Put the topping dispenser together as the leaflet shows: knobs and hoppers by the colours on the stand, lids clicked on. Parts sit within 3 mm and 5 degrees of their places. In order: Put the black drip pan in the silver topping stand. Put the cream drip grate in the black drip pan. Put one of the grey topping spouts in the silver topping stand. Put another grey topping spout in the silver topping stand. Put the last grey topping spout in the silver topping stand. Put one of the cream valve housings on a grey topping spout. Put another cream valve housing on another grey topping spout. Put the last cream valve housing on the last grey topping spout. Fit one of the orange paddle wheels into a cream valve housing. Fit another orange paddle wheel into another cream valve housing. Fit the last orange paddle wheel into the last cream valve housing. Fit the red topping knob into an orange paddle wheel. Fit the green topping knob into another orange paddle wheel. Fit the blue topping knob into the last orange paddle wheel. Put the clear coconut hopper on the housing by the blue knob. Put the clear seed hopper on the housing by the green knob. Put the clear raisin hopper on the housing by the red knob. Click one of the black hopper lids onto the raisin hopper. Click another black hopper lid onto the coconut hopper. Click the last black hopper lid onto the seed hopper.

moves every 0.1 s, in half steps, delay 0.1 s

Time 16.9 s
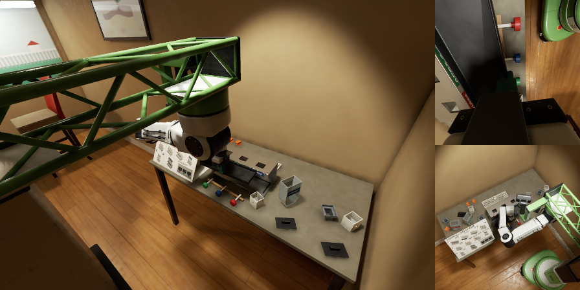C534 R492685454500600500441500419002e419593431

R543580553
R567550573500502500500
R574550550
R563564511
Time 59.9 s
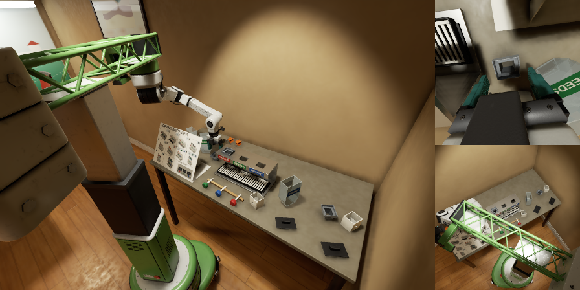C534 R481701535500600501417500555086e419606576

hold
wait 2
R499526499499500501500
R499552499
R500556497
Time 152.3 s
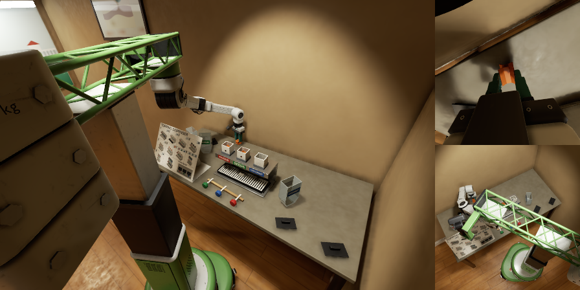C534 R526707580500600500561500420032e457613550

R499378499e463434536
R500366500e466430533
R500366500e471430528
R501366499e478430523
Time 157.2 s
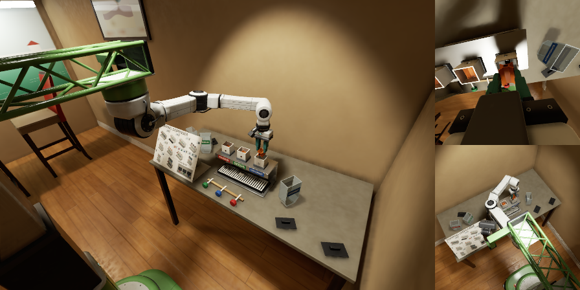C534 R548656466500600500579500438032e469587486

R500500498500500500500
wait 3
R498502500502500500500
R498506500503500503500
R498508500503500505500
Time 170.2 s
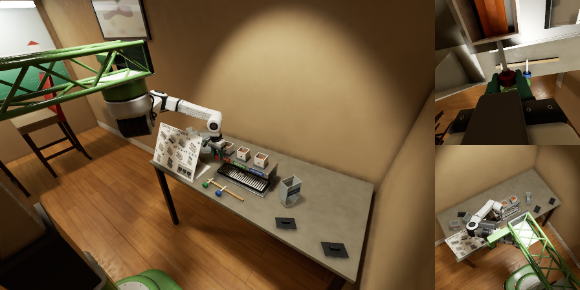C534 R487677481499600499579500438035e413587499

R508498508
R506498510
R506498510
R508500510e508494502
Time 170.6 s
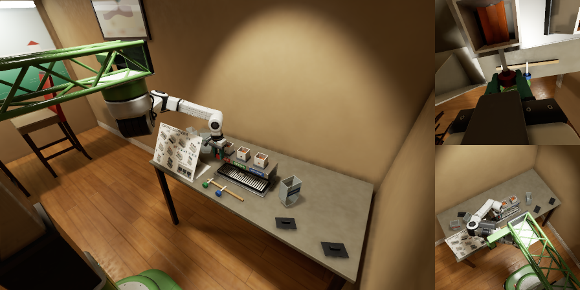C534 R489677483499600499579500438035e414587499

R508500508
R506500508
R506498508
R506498510
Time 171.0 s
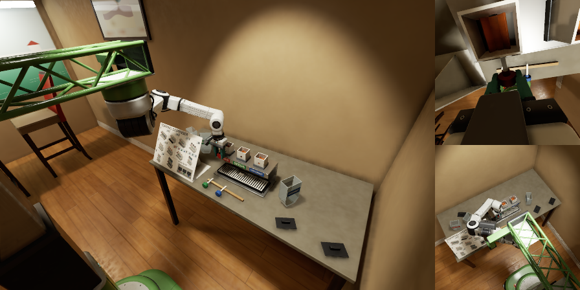C534 R490677485499600499579500438035e415587500

R508498510
R508500508
R506500508
R506500510
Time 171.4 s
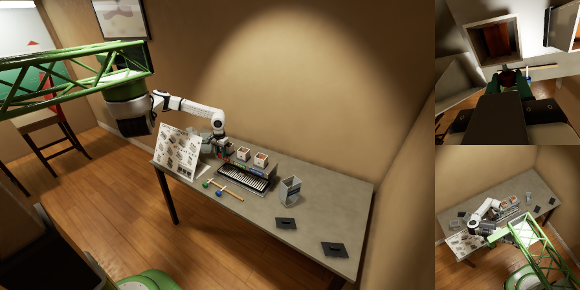C534 R492677487499600499579500438035e416587500

R506500510
R508500510
R506498508
R506498508
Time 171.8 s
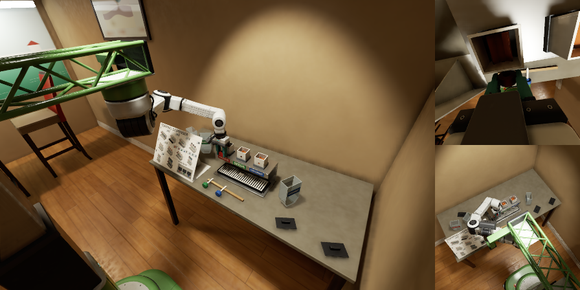C534 R493677489499600499579500438035e418588500

R508498508
R508500508
R506498508
R504498507
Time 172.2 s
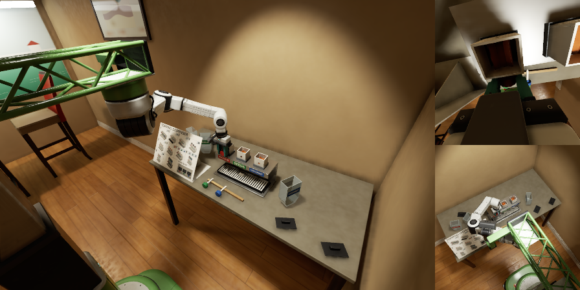C534 R495677490499600499579500438035e419588499

R504498507
hold
hold
R499500498
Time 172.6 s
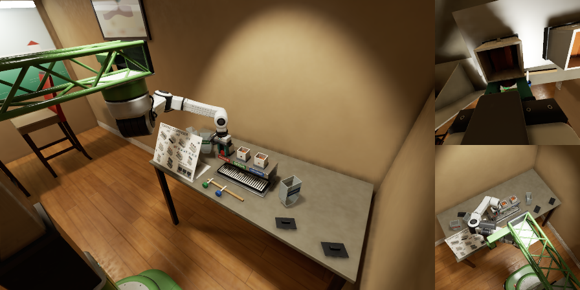C534 R496676492499600499579500438035e419588499

hold
hold
R500498500500500500521
hold
hold
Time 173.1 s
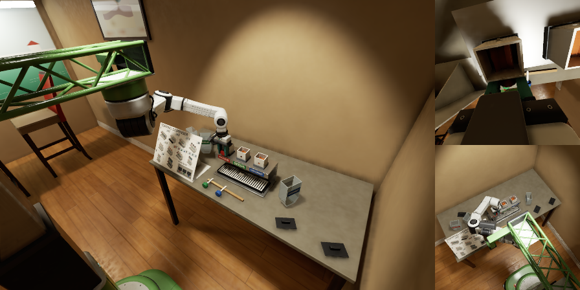C534 R495677491499600499579500438035e419588499

hold
hold
hold
hold
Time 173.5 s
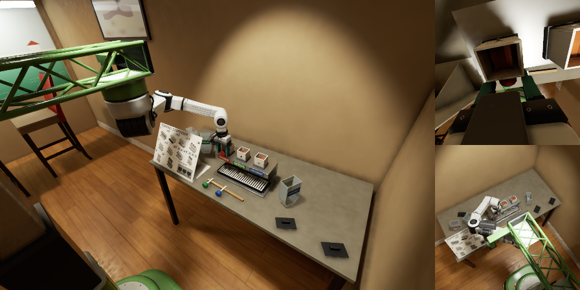C534 R495676491499600499579500438056e419588499

R500482500
R500456500e495468505
R497428497e490452506
R490412491e476450505
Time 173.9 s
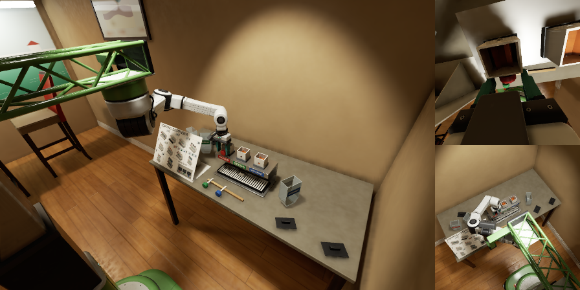C534 R495670492500600499579500438056e418582500

R472448477500502500500e459492499
R448518459e448534492
R435566446500502500500e447550488
R432578441500502500500e450544486
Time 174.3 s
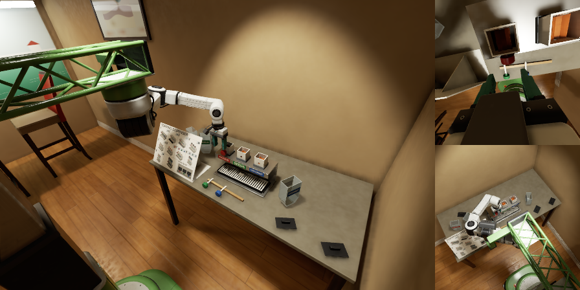C534 R488666485500600499578500437056e408585499

R432578441500504500500e452542485
R431578443e455544481
R433580445500502500500e457544480
R436584448500502500500e462544479
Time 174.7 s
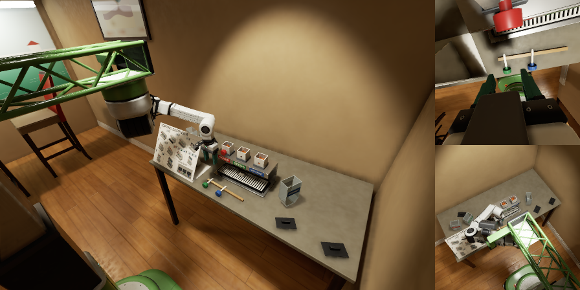C534 R473682473500600500577500436056e399594495

R448586457
R468584472500502500500
R483570486
R493550494
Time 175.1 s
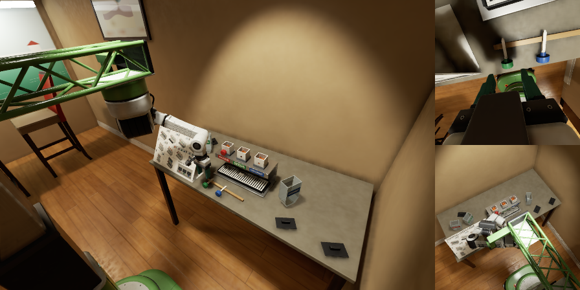C534 R464700465500600500576500435056e395605491

R496528499
hold
R500502500
hold
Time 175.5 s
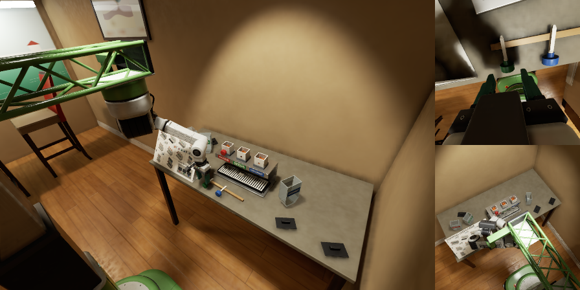C534 R463706465500600500576500435056e395607490

hold
R500498500
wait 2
R500502500
R500518500500502500500
R500536500
R500548500
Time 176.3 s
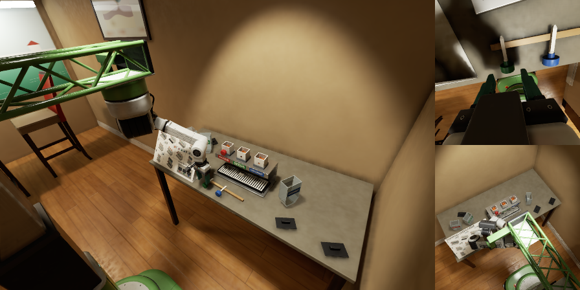C534 R463708465500600500575500434056e396609489

R500548498e516526492
R500540500502500500500
R500528500
R500514500500500500500
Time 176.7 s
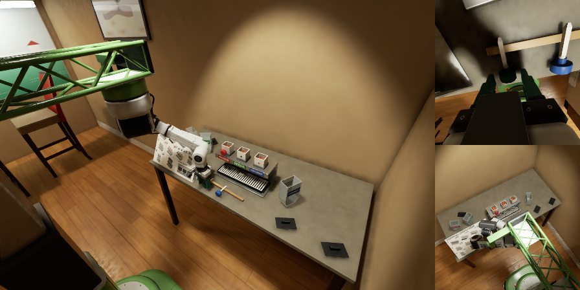C534 R463718465500600500575500434056e398614488

hold
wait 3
R500498500500500500470
hold
hold
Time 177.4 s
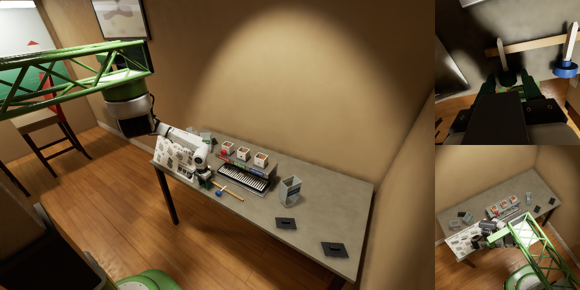C534 R464719465500600500575500434056e398614487

hold
hold
hold
hold
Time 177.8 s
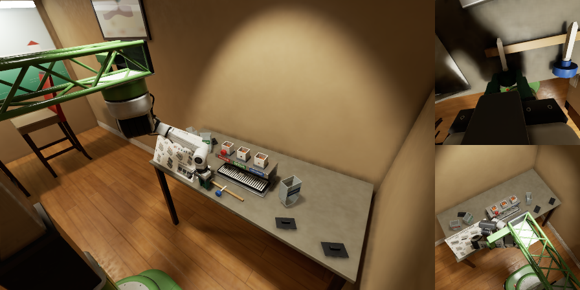C534 R464719465500600500575500434035e398614488

hold
R505486497
R512460491
R528434476
R546420460500498500500
